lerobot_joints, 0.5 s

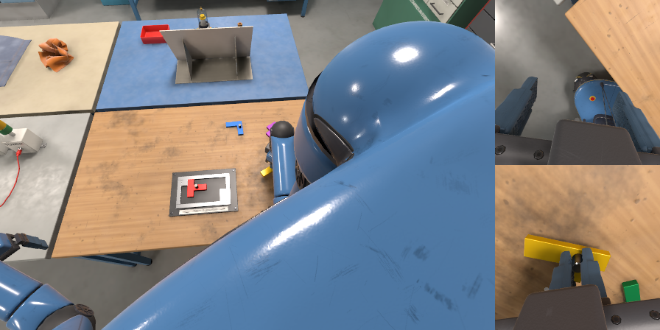R joints 44 -6 105 0 -98 -57, 306 -436 54, 0 0 -100, 22 -98 0, 13. L joints 15 27 88 0 -114 -15, 562 348 200, 0 0 -100, 0 -100 0, 94. Torso joints 770. Base. Head -45 62. Camera 76 -46 877, 33 -33 -88, -71 -71 0
{"right_j1.pos": 44.0, "right_j2.pos": -6.5, "right_j3.pos": 104.5, "right_j4.pos": -0.2, "right_j5.pos": -98.1, "right_j6.pos": -56.6, "right_grip.pos": 14, "left_j1.pos": 15.4, "left_j2.pos": 26.6, "left_j3.pos": 87.7, "left_j4.pos": 0.0, "left_j5.pos": -114.3, "left_j6.pos": -15.4, "left_grip.pos": 100, "t1.pos": 770.4, "forward.pos": 0.0, "left.pos": 0.0, "turn_left.pos": 0.0, "pan.pos": -45.0, "tilt.pos": 62.0}

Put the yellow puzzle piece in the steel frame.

{"right_j1.pos": 20.9, "right_j2.pos": -4.5, "right_j3.pos": 106.6, "right_j4.pos": -0.1, "right_j5.pos": -102.1, "right_j6.pos": -20.0, "right_grip.pos": 0, "left_j1.pos": 15.5, "left_j2.pos": 26.5, "left_j3.pos": 87.9, "left_j4.pos": 0.0, "left_j5.pos": -114.4, "left_j6.pos": -15.5, "left_grip.pos": 100, "t1.pos": 770.4, "forward.pos": 0.0, "left.pos": 0.1, "turn_left.pos": 0.0, "pan.pos": -44.9, "tilt.pos": 62.0}
